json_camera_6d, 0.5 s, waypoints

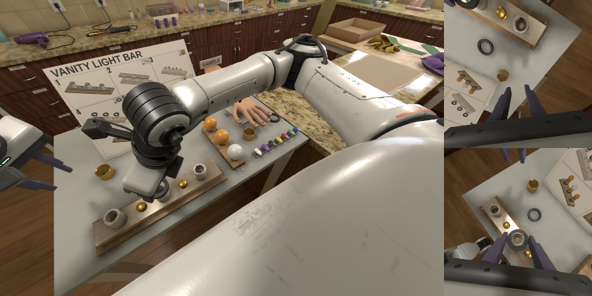R -167 94 399, -34 52 78, 22 -77 60, 57. L -396 69 381, -24 38 89, -36 82 -45, 37. Base. Head -32 52. Camera 1332, 0 -62 -78
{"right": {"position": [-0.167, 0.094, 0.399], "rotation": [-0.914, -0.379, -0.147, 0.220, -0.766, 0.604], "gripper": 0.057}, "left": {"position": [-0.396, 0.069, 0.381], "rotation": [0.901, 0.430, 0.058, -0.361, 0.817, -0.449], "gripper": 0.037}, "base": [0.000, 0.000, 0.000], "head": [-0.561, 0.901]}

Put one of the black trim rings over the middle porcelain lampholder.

{"right": {"position": [-0.168, 0.110, 0.422], "rotation": [-0.913, -0.377, -0.157, 0.212, -0.766, 0.606], "gripper": 0.051}, "left": {"position": [-0.396, 0.069, 0.381], "rotation": [0.901, 0.430, 0.058, -0.361, 0.817, -0.449], "gripper": 0.037}, "base": [0.000, 0.000, 0.000], "head": [-0.560, 0.901]}
